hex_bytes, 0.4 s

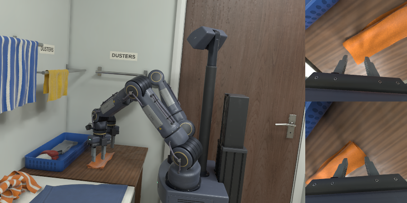R -218 501 1601, -1 100 -1, 68 1 73, 46. L -237 500 1393, 0 100 1, 69 -1 72, 46. Base. Camera 552, 1 13 99, 100 -8 0

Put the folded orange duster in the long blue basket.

83F7F085082F7D548B9588267E384D7C180F47A952800800800
